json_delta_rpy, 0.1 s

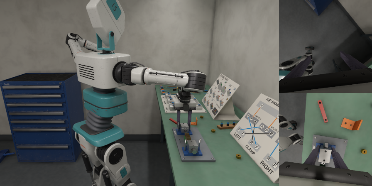R 393 -336 46, 0 0 -100, 72 -69 0, 52. L 345 369 210, 0 0 -100, 98 17 0, 128. Base. Camera -550 -954 602, 65 70 -29, 73 -68 -2

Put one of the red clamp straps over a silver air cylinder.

{"right": {"position": {"x": -0.1, "y": 0.0, "z": 4.4}, "grip": 0.46}}
